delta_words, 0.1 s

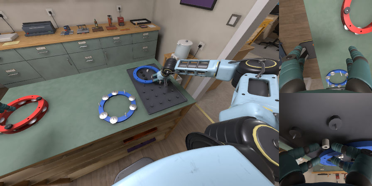R 157 485 554, -6 87 49, -99 -1 -11, 24, tips 19 -20 109, 19 20 108, -19 20 109, -19 -20 109. L -477 298 114, 0 100 0, -24 0 97, 112, tips 19 66 131, 19 -66 131, -19 -66 131, -19 66 131. Base. Head -26 49. Camera 497, 0 76 65, 100 0 0

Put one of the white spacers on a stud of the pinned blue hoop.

R down 3 close 2t500501500i500500501m500500501r500500501 L right 0 tipaway 0 B500500500
